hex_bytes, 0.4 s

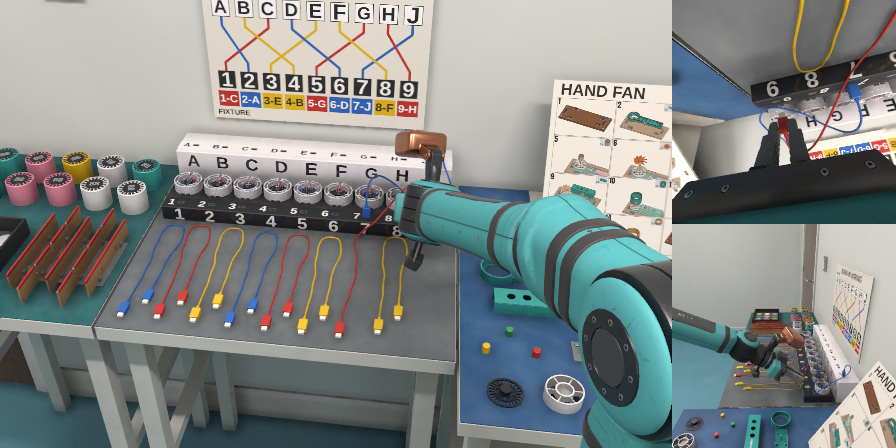R 162 727 1034, 11 55 83, -99 0 13, 13. Base. Camera 1607, 0 59 81, 100 0 0

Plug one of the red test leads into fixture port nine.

7F97DB8847F978880CFFF800800800
